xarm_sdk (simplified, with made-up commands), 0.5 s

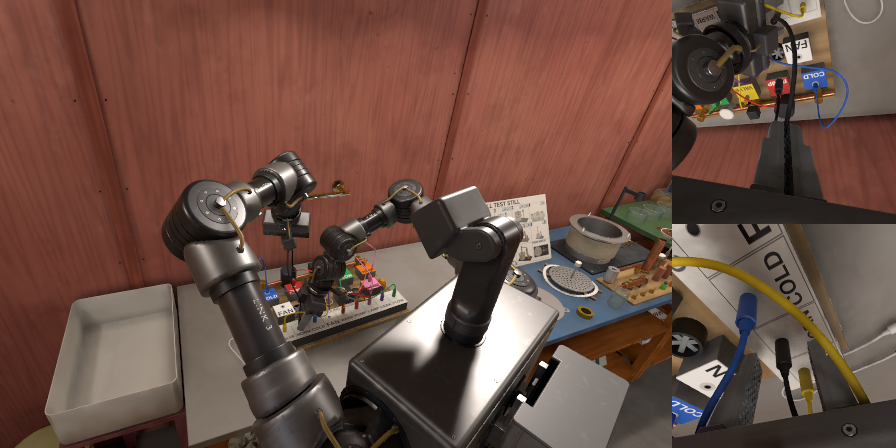R 535 -87 83, 20 31 -93, -84 54 0, 41. L 557 -56 359, 27 -28 -92, 72 70 0, 3. Camera -86 460 922, 58 -63 -51, -70 -71 7
right.set_servo_cartesian([534.5, -86.7, 82.6, -179.9, 21.5, -122.3])
right.set_gripper_position(315)
left.set_servo_cartesian([556.6, -56.5, 359.2, 179.7, 22.9, 134.0])
left.set_gripper_position(23)

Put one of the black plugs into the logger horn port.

right.set_servo_cartesian([522.0, -108.7, 204.0, -179.8, 31.4, -122.5])
right.set_gripper_position(356)
left.set_servo_cartesian([546.4, -62.4, 360.1, 180.4, 24.5, 129.1])
left.set_gripper_position(3)
